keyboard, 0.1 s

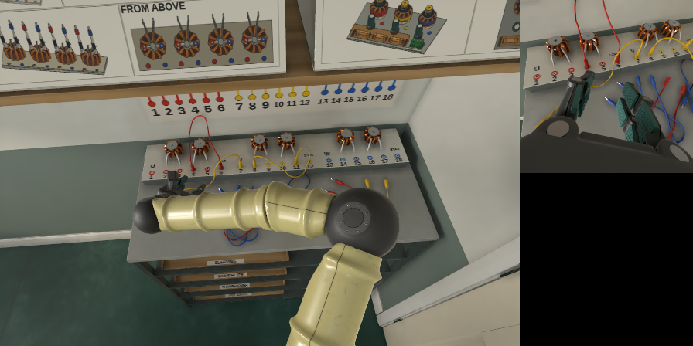R -235 824 482, 17 68 71, 90 18 -39, 50. Base. Camera 965, -2 84 54, 100 3 0

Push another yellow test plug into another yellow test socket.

> a18 f4 k5 e2 j2
